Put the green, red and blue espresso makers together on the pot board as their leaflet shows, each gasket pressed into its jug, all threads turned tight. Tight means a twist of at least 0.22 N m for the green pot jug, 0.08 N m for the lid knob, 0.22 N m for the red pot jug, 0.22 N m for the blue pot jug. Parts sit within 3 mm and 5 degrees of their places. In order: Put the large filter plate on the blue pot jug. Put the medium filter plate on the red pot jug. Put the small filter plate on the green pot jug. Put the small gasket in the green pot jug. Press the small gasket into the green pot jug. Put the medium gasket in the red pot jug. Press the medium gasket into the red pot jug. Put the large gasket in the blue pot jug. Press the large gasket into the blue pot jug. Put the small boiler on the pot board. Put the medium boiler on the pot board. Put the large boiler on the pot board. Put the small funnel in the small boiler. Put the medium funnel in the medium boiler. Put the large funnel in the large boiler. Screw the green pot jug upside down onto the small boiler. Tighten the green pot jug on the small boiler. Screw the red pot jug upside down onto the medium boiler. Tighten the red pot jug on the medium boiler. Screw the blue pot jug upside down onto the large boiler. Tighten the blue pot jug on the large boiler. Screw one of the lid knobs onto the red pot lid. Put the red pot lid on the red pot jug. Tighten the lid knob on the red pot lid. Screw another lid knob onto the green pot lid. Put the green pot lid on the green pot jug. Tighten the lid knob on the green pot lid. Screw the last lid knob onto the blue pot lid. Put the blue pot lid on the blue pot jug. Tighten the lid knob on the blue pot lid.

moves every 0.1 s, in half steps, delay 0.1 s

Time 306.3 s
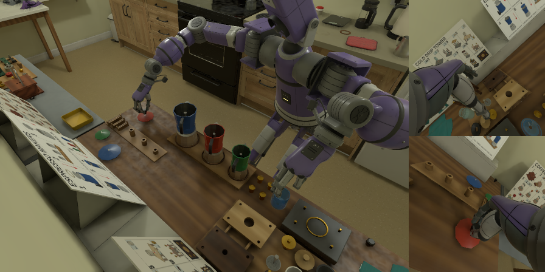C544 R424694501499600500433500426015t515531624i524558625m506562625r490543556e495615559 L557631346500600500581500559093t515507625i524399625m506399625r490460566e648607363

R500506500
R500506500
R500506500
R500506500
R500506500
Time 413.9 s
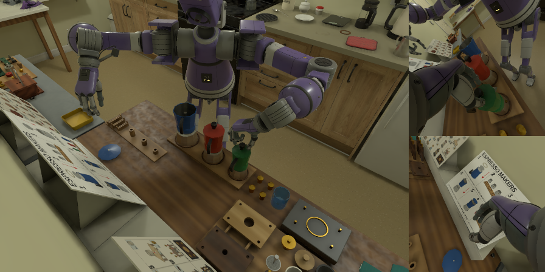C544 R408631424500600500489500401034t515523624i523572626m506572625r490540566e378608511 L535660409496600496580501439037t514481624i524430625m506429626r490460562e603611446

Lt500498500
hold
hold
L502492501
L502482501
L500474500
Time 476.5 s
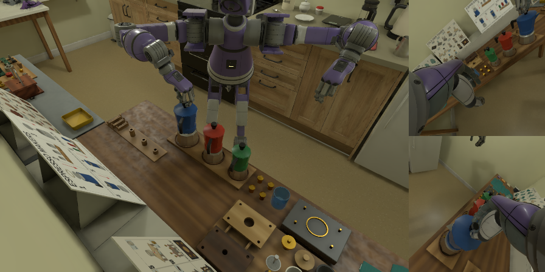C544 R481649457500600500585500447018t515529624i524562625m507562626r490540560e415608526 L611631441500600500572500570034t515478624i524429625m506428626r490460566e659608518

R500496500
hold
Rt500508498r500501498
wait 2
Rr499501499
hold
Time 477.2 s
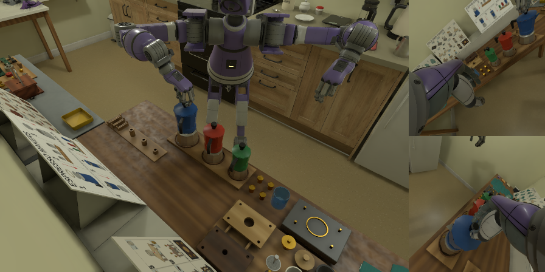C544 R481648457500600500585500447018t515529624i524562625m507562626r490542556e415608526 L611631441500600500572500570034t515478624i524429625m506428626r490460566e659608518

hold
R502500501500480500500
R503500499500466500500
R501500498500476500500
Rt500509498i499497499m499494497
R500502500t500508498
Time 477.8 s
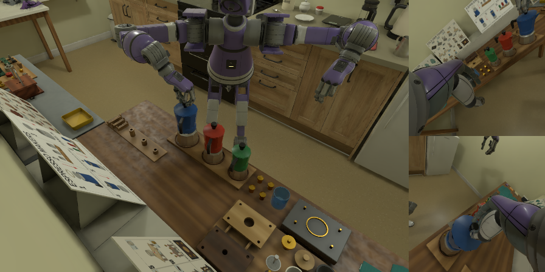C544 R481648457501600500592499462018t515529624i524562625m507562626r489543555e416608523 L611631441500600500572500570034t515478624i524429625m506428626r490460566e659608518

R500506500
Rm500495498
Ri500498499
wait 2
R500498500
R500496500500496500500
R500496500500478500500
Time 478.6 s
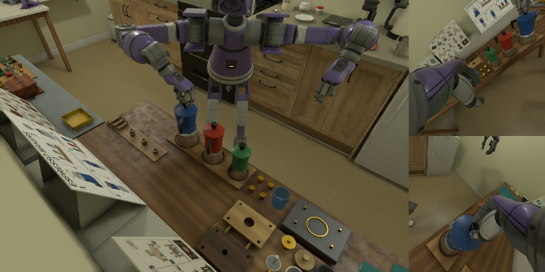C544 R481649457500600500592500462018t515529624i524562625m506561625r489543555e416609523 L611631441500600500572500570034t515478624i524429625m506428626r490460566e659608518

R499498502500464500500
R502500501500472500500
R502500501
R500502500t500509498m500494498
R499506502
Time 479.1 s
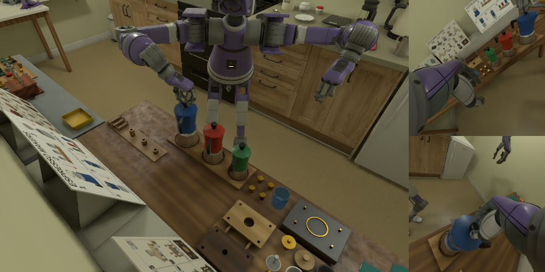C544 R481649457500600500598500480018t515529624i524562625m506561625r489543555e417609520 L611631441500600500572500570034t515478624i524429625m506428626r490460566e659608518

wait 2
Rt500507498m500495498
Rt500503500i500499500m500498500
Rt500499500i500501500m500501500
Rt500499500i500502500
Rt500498500i500502500m500502500
Rt500498500i500503500m500503500
Rt500494500i500506500m500508500r500499502
Rt500495500i500506500m500508500r500499505
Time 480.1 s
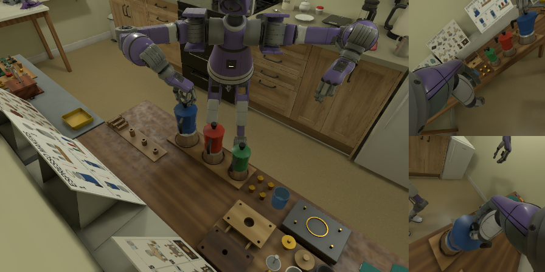C544 R481649457500600500598500480022t515527624i524564625m506564626r489543555e417609520 L611631441500600500572500570034t515478624i524429625m506428626r490460566e659608518

Rt500497500r501498508
Ri500503501m500502500r501498506
Rr500499505
Rr500500503
hold
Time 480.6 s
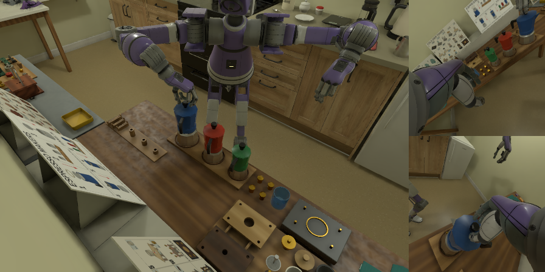C544 R481649457500600500598500480034t515522624i524571625m506572626r490540563e417609520 L611631441500600500572500570034t515478624i524429625m506428626r490460566e659608518

R501498498
R501496498r500500501
R500488500
R499480502
R500472500e500484500
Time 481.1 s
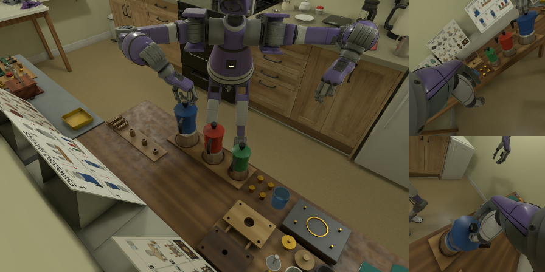C544 R481648457500600500598500480034t515522624i524571626m506572626r490540566e417609520 L611631441500600500572500570034t515478624i524429625m506428626r490460566e659608518

R500466500
R500464500
R500466500
R500474500
R501482498
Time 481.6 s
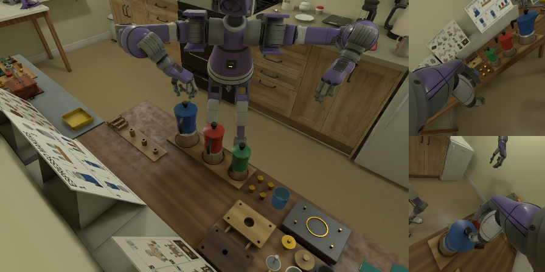C544 R481639457500600500598500480034t515522624i524571626m506572626r490540566e418606519 L611631441500600500572500570034t515478624i524429625m506428626r490460566e659608518

R500490500
hold
R500500500
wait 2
R498502499500526500500
R496502499500550500500
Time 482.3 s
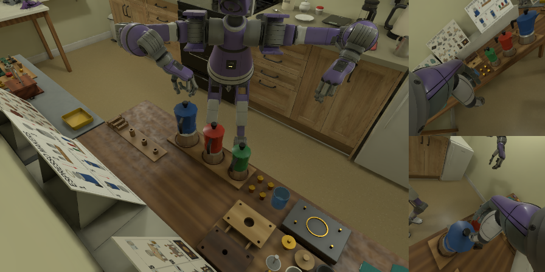C544 R481637457500600500598500480034t515522624i524571626m506572626r490540566e418605519 L611631441500600500572500570034t515478624i524429625m506428626r490460566e659608518

R498502499500548500500
R500502500500534500500
R501500498500518500500
hold
hold
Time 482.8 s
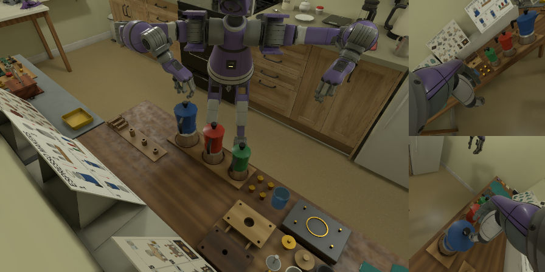C544 R481637457500600500585500448034t515522624i524571626m506572626r490540566e415605524 L611631441500600500572500570034t515478624i524429625m506428626r490460566e659608518

hold
hold
R499524502e497500508
R501546504500502500500
R499548504
R499540502
